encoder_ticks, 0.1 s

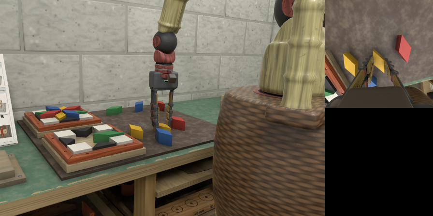R joints 4 14 44 104 0 18 22, 487 -28 911, -1 0 -100, -44 -90 0, 34. Torso joints 343. Base. Camera -138 673 1186, 65 -73 -23, -74 -67 5
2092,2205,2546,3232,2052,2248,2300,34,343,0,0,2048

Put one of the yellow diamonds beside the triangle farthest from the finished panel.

2092,2196,2543,3238,2051,2256,2300,25,343,0,0,2048
